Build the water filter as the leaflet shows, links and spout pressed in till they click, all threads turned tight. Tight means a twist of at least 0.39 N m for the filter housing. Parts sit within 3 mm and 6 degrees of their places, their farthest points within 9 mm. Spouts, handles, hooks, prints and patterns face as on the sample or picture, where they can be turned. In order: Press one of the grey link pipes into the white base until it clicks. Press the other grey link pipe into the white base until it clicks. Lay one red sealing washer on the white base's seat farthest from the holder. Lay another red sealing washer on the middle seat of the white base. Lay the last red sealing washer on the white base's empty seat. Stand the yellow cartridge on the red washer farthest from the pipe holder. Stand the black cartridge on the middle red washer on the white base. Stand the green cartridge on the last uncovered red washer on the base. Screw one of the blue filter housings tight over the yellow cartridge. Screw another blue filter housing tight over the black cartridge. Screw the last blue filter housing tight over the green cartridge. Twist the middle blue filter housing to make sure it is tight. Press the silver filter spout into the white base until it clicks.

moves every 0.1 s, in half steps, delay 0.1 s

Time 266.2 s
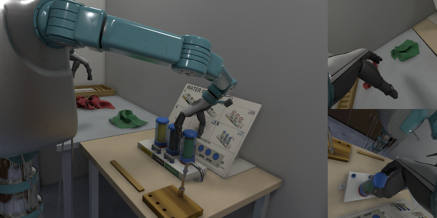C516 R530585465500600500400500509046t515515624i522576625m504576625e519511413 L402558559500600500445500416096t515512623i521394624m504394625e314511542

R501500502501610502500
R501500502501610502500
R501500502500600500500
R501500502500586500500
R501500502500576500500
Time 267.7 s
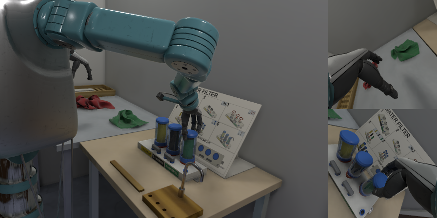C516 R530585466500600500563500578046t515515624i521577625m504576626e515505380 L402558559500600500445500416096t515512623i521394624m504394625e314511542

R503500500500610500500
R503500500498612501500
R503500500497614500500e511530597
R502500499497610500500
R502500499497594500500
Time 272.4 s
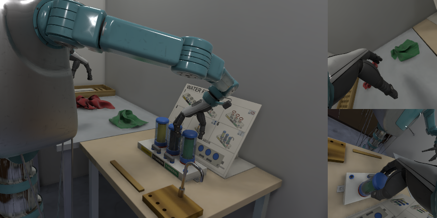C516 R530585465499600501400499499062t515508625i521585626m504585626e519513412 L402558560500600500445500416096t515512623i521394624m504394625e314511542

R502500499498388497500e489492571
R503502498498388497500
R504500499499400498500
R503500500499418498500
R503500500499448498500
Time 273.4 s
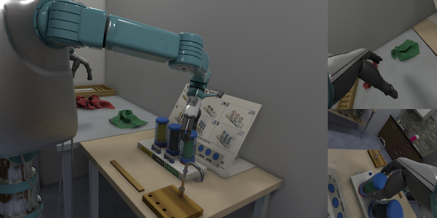C516 R531585465500600500458500409062t515508625i521585626m504585626e517511429 L401558560500600500445500416096t515512623i521394624m504394625e314511542

R500502500m500494500
Rt500504500i500495500m500494500
Rt500504500i500495500m500494499
Rt500499500i500495500m500494499
Ri500498500m500499500
Rt501511499i500494499m500496499
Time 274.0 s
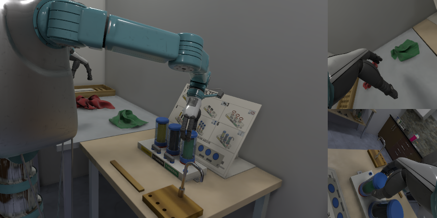C516 R531585465500600500458500409051t515511625i521578626m504577626e517511429 L401558559500600500445500416096t515512623i521394624m504394625e314511542

Rt502528495i499485497m500492498
Rt503541489i499476494m500486496
Rt503540488i499475493
Rt503541487i499472492m501483495
hold
R498500501500516500500e500494503
R498500501500536500500
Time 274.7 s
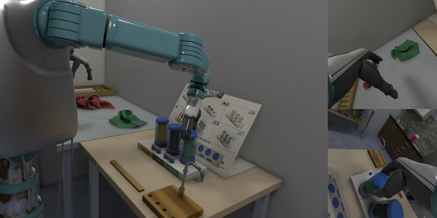C516 R531585465500600500457500410046t516515624i522576625m504576625e516511429 L401558560500600500445500416096t515512623i521394624m504394625e314511542

R497500500500566500500
R497500500500594500500
R498500501500608500500
R498500501502612499500e513502438
R498500501502612499500
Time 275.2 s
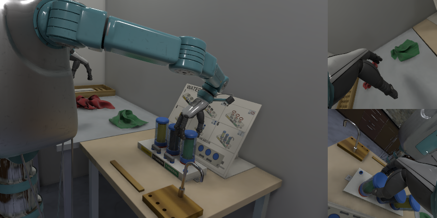C516 R530585465500600500407500464046t516515624i522576625m504576625e517513424 L402558559500600500445500416096t515512623i521394624m504394625e314511542

R498500501501612502500
R500500503501612502500e505486401
R500500503500612500500
R500500503500614500500
R501500502500614500500
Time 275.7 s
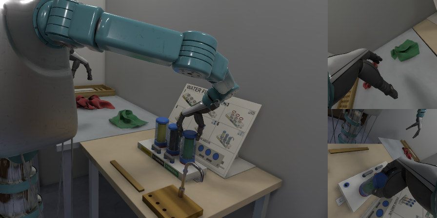C516 R530585465500600500421501562046t516514624i522576625m504576625e519510400 L401558559500600500445500416096t515512623i521394624m504394625e314511542

R501500502502598499500
R501500502502578499500
R501500502500566500500
R501500502500562500500
R501500502500560500500
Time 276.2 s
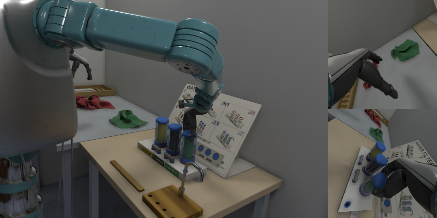C516 R530585466501600499488501599046t515515624i522576625m504576625e516505383 L401558560500600500445500416096t515512623i521394624m504394625e314511542

R501500502501556502500
R500500500501554502500
R500500500500556500500
R502500499500562500500
R503500500500570500500
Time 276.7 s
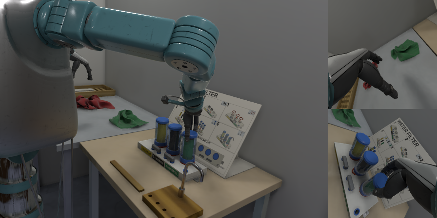C516 R530585466500600500539500592046t514515624i522576625m504577626e515504379 L402558560500600500445500416096t515512623i521394624m504394625e314511542

R503500500500574500500
R503500500500588500500e513516540
R503500500500604500500
R502500499500612500500
R502500499500612500500e512534592
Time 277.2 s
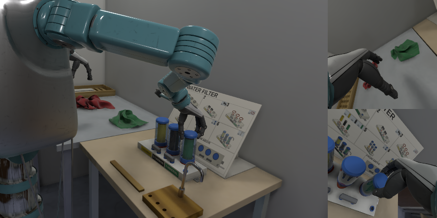C516 R531586466500600500593500536046t514515624i522576625m504576626e517508387 L401558560500600500445500416096t515512623i521394624m504394625e314511542

R502500499500600500500
R502500499500580500500
R499500498498548501500
R499500498498520501500t505540488i499474493
Rt504532492i499479495m500486496
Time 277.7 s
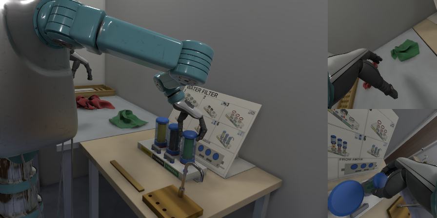C516 R531586466500600500595500468046t514515624i522576625m504576626e519515405 L402558560500600500445500416096t515512623i521394624m504394625e314511542

hold
Rt503529494i498481496m500488497
Rt501512499i499492499m500495499
Rt499500500i501500500m501500500
Rt500499500i501501500m500501500
Rt500499500i500502500m500502500
Rt500499500i500502500m500502500
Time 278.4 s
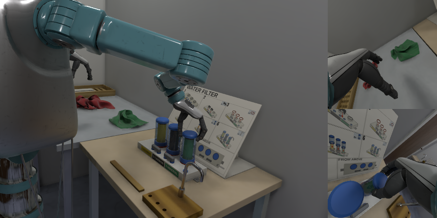C516 R531586466500600500595500468051t515512625i523578626m504578626e519515405 L401558560500600500445500416096t515512623i521394624m504394625e314511542

Rt500496500i500504500m500504500
Rt500493500i499509500m500508500
Rt500496500i499506500m500506500
Rt500499500i499502500m500503500
hold
R500500500500490500500t500501500
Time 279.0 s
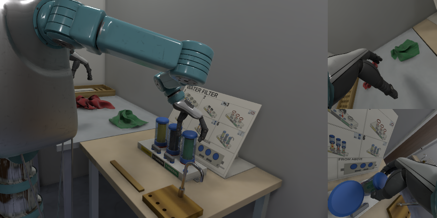C516 R531586466500600500595500468064t515507625i521586626m504586626e519515405 L401558560500600500445500416096t515512623i521394624m504394625e314511542

R500500500500476500500t500501500
R500502500500442500500e502478456
R501502502500406500500
R500500500500386500500
R497498500500380500500
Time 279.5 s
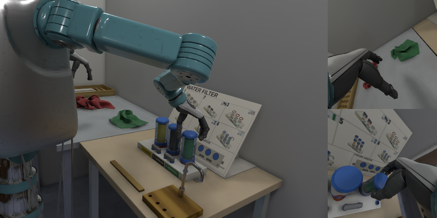C516 R531586466500600500598500519062t515508625i521585626m504586626e519512397 L401558560500600500445500416096t515512623i521394624m504394625e314511542

R497498500502392499500
R499500498503406500500
R499500498501416502500
R501498502500428500500
R501498502500440500500
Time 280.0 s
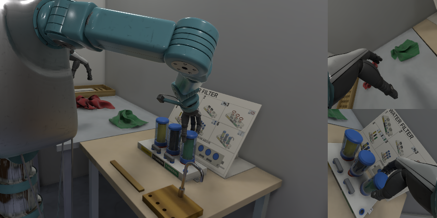C516 R530586466500600499547501588062t515508625i521585626m504586626e515505380 L401558560500600500445500416096t515512623i521394624m504394625e314511542

R502500499500446500500
R502500499500446500500
R500500500500446500500
R500500500500444500500
R498500501500442500500
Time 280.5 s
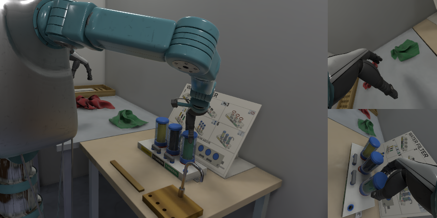C516 R530586466500600499498501600062t515508625i521585626m504586626e515504380 L401558559500600500445500416096t515512623i521394624m504394625e314511542

R498500501501440502500
R497500500501430502500
R499500498500408500500e514516562
R500500500500390500500
R500498503500382500500
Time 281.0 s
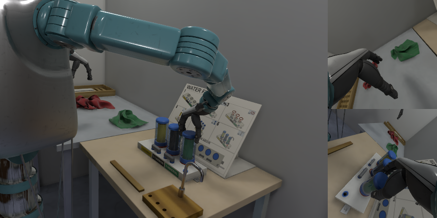C516 R530586465500600500435500576062t515508625i521585626m504586626e518508390 L401558559500600500445500416096t515512623i521394624m504394625e314511542

R497500500500380500500
R500500497499378498500e497512615
R502502499498378497500
R503500500498380497500
R502500499499388498500
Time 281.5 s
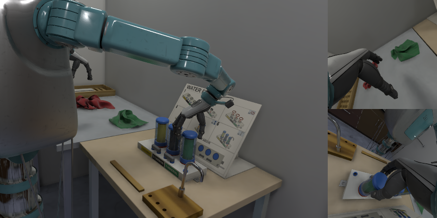C516 R530586465500600501403500476062t515508625i521585626m504585626e518513418 L401558560500600500445500416096t515512623i521394624m504394625e314511542

R503500498499404498500e491490544
R504500499498430497500
R503500500499466498500
R500500500499490498500
hold
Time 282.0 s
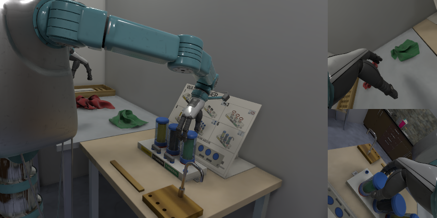C516 R530586465500600500436500424062t515508625i521585626m504585626e516512429 L401558560500600500445500416096t515512623i521394624m504394625e314511542

hold
Rt500504500i500496500m500495500
R500502500
Rt500504500i500496500m500494500
R500502500502504499500t500504500i500495500m500494500
R500500500502518499500t500504500i500495500m500494500
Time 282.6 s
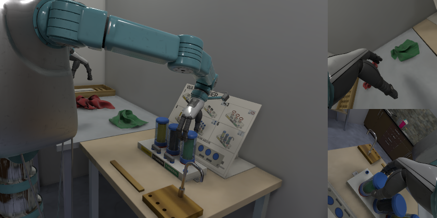C516 R530586465500600500436500423055t515511625i521581626m504581626e516512429 L401558560500600500445500416096t515512623i521394624m504394625e314511542

R500500500500538500500t500499500i500495500m500494500
R500500500501566502500t500506499m500497498
R500500500501588502500t502522496i499487497m500492497
R500500500500598500500t503537491i499478495m500488496e512498443
R498500501500600500500t504540488i499475493m500486496
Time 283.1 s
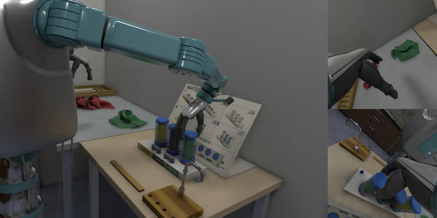C516 R530586465500600500409501459049t515513624i521577626m504577625e517513423 L401558560500600500445500416096t515512623i521394624m504394625e314511542

R498500501501600502500t505541488i499473493m500483496
R498500501503600500500
R500500503502598499500e501482409
R501500502501596502500t505541487m501484495
R501500502501584502500
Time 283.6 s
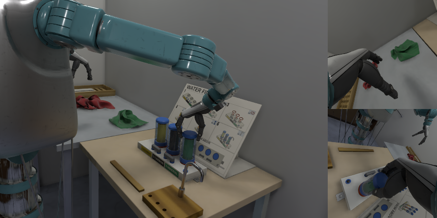C516 R530586465501600500412501548047t515514624i522576625m503576626e519511402 L401558559500600500445500416096t515512623i521394624m504394625e314511542

R501500502501566502500
R500500500501536502500
R500498500500512500500
hold
hold
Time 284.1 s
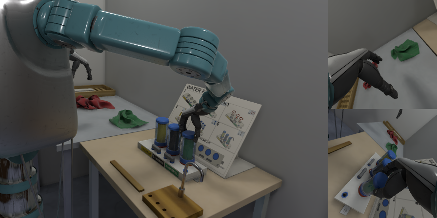C516 R530586466500600500444500583046t514514624i522576625m504576626e518508390 L401558560500600500445500416096t515512623i521394624m504394625e314511542

hold
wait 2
R501500502500536500500
R501500502500566500500
R500500500503550500500
R500500500503520500500
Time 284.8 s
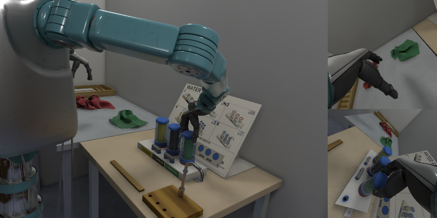C516 R530586466500600499465501594046t514514624i522576625m504576626e517507386 L401558559500600500445500416096t515512623i521394624m504394625e314511542

Rt508541487
hold
hold
R503500500500524500500
R503500500500548500500t509541487
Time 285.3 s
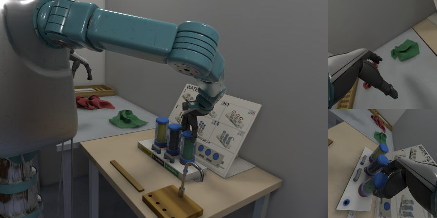C516 R530586466500600500473500596046t513514624i522576625m504576626e516506384 L401558560500600500445500416096t515512623i521394624m504394625e314511542

R503500500500554500500
R500500500501534502500
R500500500501514502500
hold
hold
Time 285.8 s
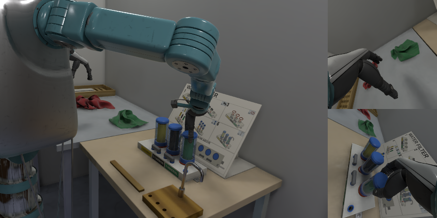C516 R530586466500600500503500600046t514514624i523576625m504576626e515505380 L402558560500600500445500416096t515512623i521394624m504394625e314511542

Rt510541487i497474492
R500500500500504500500
R502500499500522500500
R502500499500542500500
R500500500500550500500
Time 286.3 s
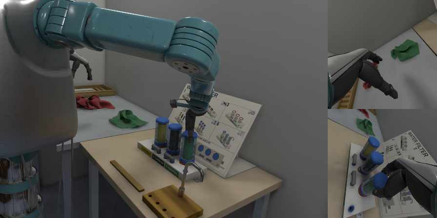C516 R530586466500600500509500600047t515514624i521576625m504576626e515505380 L402558560500600500445500416096t515512623i521394624m504394625e314511542

R500500500502540499500
R502498499503522500500
hold
hold
hold
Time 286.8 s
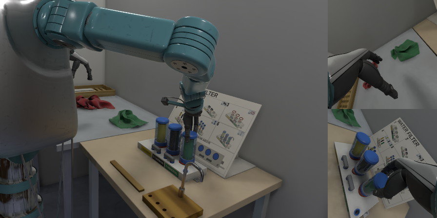C516 R530586466500600500533500594046t513514624i521576625m504576626e515505379 L401558560500600500445500416096t515512623i521394624m504394625e314511542

hold
hold
R502500499500530500500t512542486
R502500499500554500500
R504498499502544499500
Rt517541487m500482495
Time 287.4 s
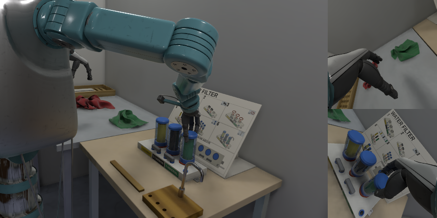C516 R529586466500600500552500586046t508515624i523575625m505578626e515505380 L401558560500600500445500416096t515512623i521394624m504394625e314511542

R508498497t520541487
Rt521542487
Rt522542486
hold
Rt523542486
R508498497499504498500
R508498497499490498500t524542485
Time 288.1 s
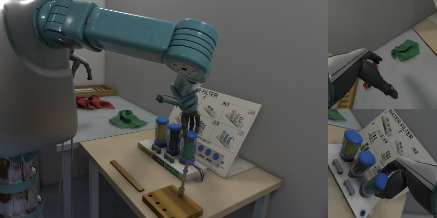C516 R530586466500600501553499585046t508515624i523575625m505578626e515506380 L401558560500600500445500416096t515512623i521394624m504394625e314511542

R506498498500478500500
R506498498500484500500
hold
hold
hold
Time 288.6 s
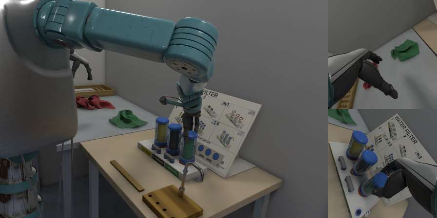C516 R530586466501600500540500592046t516515624i523575625m504576626e515505379 L402558560500600500445500416096t515512623i521394624m504394625e314511542

hold
hold
R504498499
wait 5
Rt514542485i497473492
hold
hold
R504498499500494500500
R504498499500482500500
R504496499500486500500
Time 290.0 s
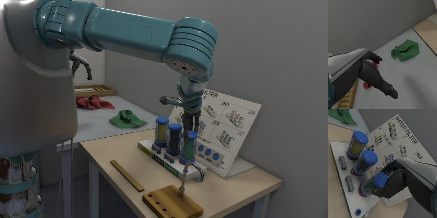C516 R530586466500600500537500593046t518515624i522575625m504576626e515505379 L401558560500600500445500416096t515512623i521394624m504394625e314511542

hold
Rt508541486i498473492m501485495
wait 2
Rt507541486
hold
Rt506541486
hold
Rt505541486
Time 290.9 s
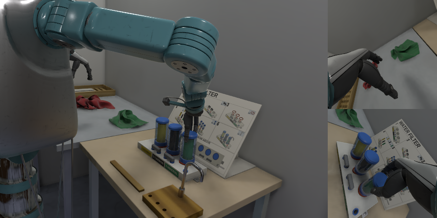C516 R530586466500600500530500595046t521515624i521576625m503575626e515505379 L401558560500600500445500416096t515512623i521394624m504394625e314511542

hold
hold
Rt505541487i499474493
hold
Rt504541487
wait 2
Rt503541487
hold
R502498499500512500500
R502498499500528500500
R502498499500538500500
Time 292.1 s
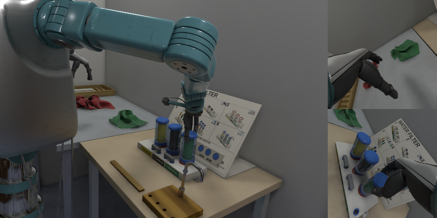C516 R530586466500600500533500594046t518515624i522576625m503576626e515505379 L401558560500600500445500416096t515512623i521394624m504394625e314511542

R504498499500540500500
R507498500502532499500
Rm501482494
Rt515541487m500482495
hold
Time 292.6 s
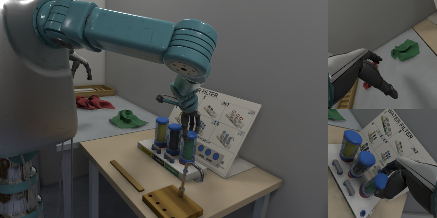C516 R530586466500600501554499584046t508515624i523574625m505577626e515506380 L401558560500600500445500416096t515512623i521394624m504394625e314511542

Rt517542487
R509496496499500498500t517535490i496480494m500485496
R509496496499490498500t518530493i496483496m500487497
R508496497499488498500t518526495i496486497m499489497
R508496497t515523496i496488497
R506498498500502500500t512521496i497488497m500490497
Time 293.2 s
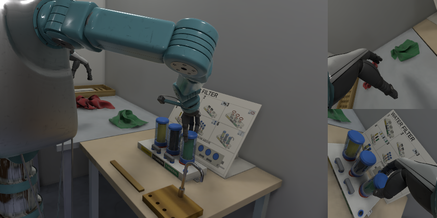C516 R530586466500600501547499588047t513514624i523575626m505577626e515505379 L401558560500600500445500416096t515512623i521394624m504394625e314511542

Rt511519497i497489498m500491498
R506496498t510518497i497490498
Ri497491498m500492498
Rt509517498
R506498498500504500500t505509499i499495499m500496499
R505498496500500500500t500501500i501500500m499500500
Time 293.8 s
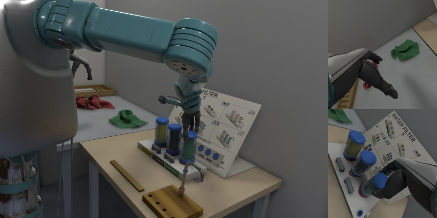C516 R530586466500600501546499589048t514513624i522576625m505577626e515505379 L401558560500600500445500416096t515512623i521394624m504394625e314511542

R503498498499498498500t500499500i500501500m500501500
R503498498t500499500i500501500m500502500
Rt500498500i499501500m500503500
R500500500500500500500t500498500i500502500m500503500
Rt500495500i499507500m500506500
